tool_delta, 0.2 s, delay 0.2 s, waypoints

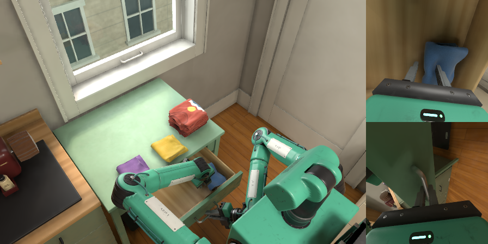R 126 1240 569, -80 52 30, 37 82 -44, 10. L 113 1242 735, 16 96 24, 75 -27 60, 46. Base. Camera 1912, 0 74 67, 100 -1 0

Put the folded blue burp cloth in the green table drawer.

R499501499499500500490 L502502479500500500499 B500500500
